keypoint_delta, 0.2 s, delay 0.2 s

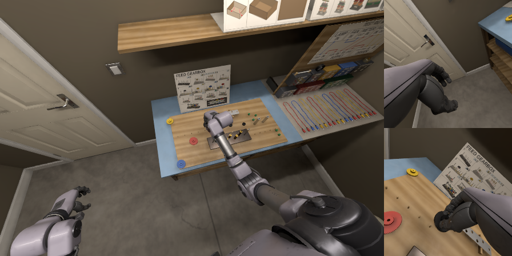R 104 741 430, -1 100 1, -39 -1 92, 13, tips 18 34 126, 22 63 128, 5 61 127, -15 92 122, -35 82 110. L -477 665 -10, 0 100 0, 49 0 -87, 44, tips 15 -18 124, 23 -76 126, 5 -76 125, -13 -76 122, -34 -77 109. Base. Head -29 62. Camera 871, 0 88 47, 100 0 0

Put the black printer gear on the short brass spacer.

R576466454494499511507499488t500511497i499494499m500493498r500500500l500500500 L500500500502500496498500504t500501500i500500500m500500500r500500500l500500500 E500499
